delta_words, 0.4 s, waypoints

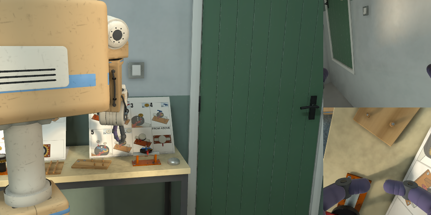R -190 455 1352, 0 100 0, -48 0 88, 15, tips 0 -16 130, 0 15 130. L -785 -64 966, 60 7 80, -80 4 60, 126, tips 0 75 146, 0 -74 147. Base. Camera 553, 0 21 98, 100 -1 0

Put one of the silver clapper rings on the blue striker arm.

R left 138 down 15 ccw 1 open 1t500501500i500500500 L right 0 tipaway 0
